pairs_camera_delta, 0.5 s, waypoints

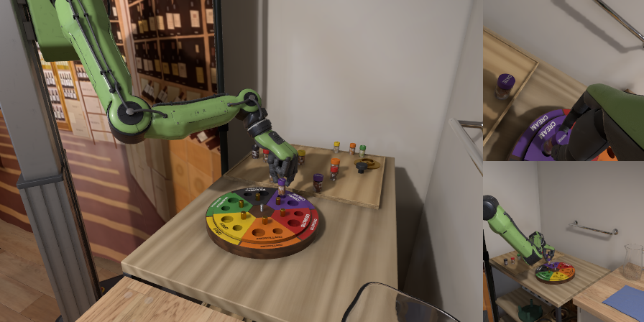R 109 52 812, 2 93 38, 82 20 -54, 8, tips 15 30 124, 16 62 126, 7 45 63, -10 43 56. Base. Camera 444, -2 -92 -38

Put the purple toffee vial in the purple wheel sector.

position x=+0 y=+6 z=+1 rotation rx=+0.0 ry=-0.1 rz=+0.0 grip=-8 thumb thumb_x=+1 thumb_y=+10 thumb_z=-3 index index_x=+1 index_y=-9 index_z=-3 middle middle_x=+0 middle_y=+0 middle_z=+0 ring ring_x=+0 ring_y=+0 ring_z=+0 | base forward=+0 left=+0 turn_left=+0.0
